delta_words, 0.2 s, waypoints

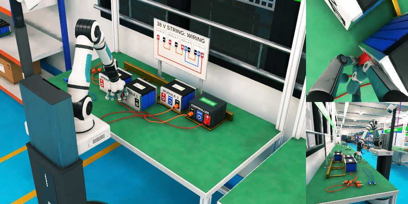R -187 1344 2105, 17 97 17, 71 -1 -70, 7, tips 0 -8 144, -17 8 94, 4 14 143, -9 8 142, -26 -8 108. Base. Camera 1394, 0 54 84, 100 -1 0

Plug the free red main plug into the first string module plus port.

R right 8 up 2 away 10 tipaway 1 close 7t500509494i501500500m501491496r507494495l499500500 B500500500
